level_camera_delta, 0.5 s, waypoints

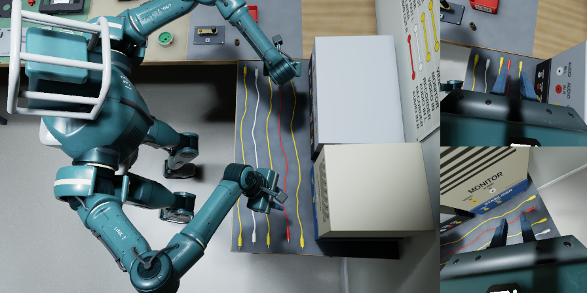R 59 1059 176, 51 85 -15, -28 -1 -96, 27. L 88 1097 630, 6 82 58, 100 -1 -9, 27. Base. Camera 1239, -10 95 31, 99 10 0

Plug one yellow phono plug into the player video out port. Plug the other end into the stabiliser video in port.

R537577458482586475500 L520558507524533494500 B500500500
